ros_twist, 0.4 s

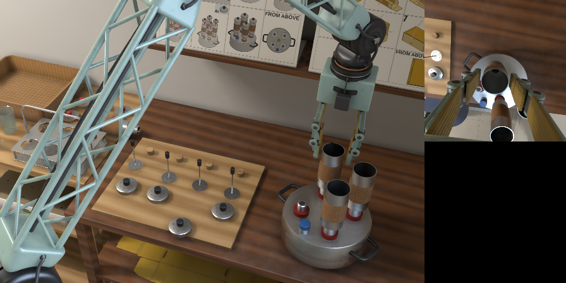R 671 -470 254, 0 1 -100, 0 -100 -1, 67. Camera -392 -537 1145, 72 27 -64, 34 -94 0

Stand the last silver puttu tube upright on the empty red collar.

twist: {linear: {x: 0.002, y: 0.002, z: 0.100}, angular: {x: 0.00, y: 0.00, z: 0.00}}
gripper: {position: 0.067}
